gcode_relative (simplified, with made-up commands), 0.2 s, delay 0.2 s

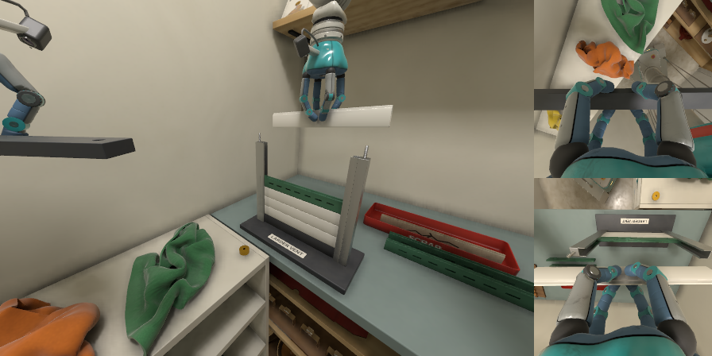R 541 -214 353, -4 -1 -100, 99 -15 -4, 11, tips 0 -12 122, 12 0 123, 0 13 123, -12 0 122. L 383 217 338, 1 -1 -100, 44 -90 1, 37, tips 0 25 122, 25 0 122, 0 -25 122, -24 0 122. Base. Head -12 21. Camera 168 -19 364, 91 -19 -36, -20 -98 0

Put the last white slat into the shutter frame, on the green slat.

T1 G91 G1 X4.0 Y3.8 Z-16.8 A0.0 B0.0 C0.0 S0.6
T2 G91 G1 X0.0 Y0.0 Z0.0 A0.0 B0.0 C0.0 S21.7
T2 M100 (index) 0.0 0.0 -1.0
T2 M100 (ring) 0.0 0.0 -1.0
